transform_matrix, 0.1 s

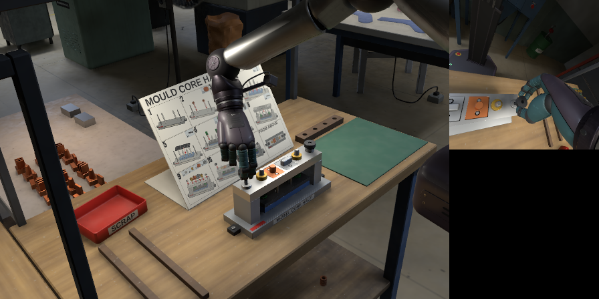R 524 225 148, -1 0 -100, -95 32 1, 21, tips 14 27 124, 24 63 125, 6 64 125, -10 43 56, -22 42 51. Base. Camera -212 664 702, 76 -41 -50, -50 -87 -6
matrix: -0.324 -0.946 -0.010 0.524 -0.946 0.324 0.004 0.225 0.000 0.011 -1.000 0.148; gripper: 0.021; thumb: 0.014 0.027 0.124; index: 0.024 0.063 0.125; middle: 0.006 0.064 0.125; ring: -0.010 0.043 0.056; little: -0.022 0.042 0.051
base: 0.000 0.000 0.000

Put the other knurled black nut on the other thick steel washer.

matrix: -0.324 -0.946 -0.014 0.522 -0.946 0.324 -0.006 0.225 0.010 0.012 -1.000 0.144; gripper: 0.006; thumb: 0.017 0.044 0.119; index: 0.022 0.051 0.121; middle: 0.006 0.057 0.122
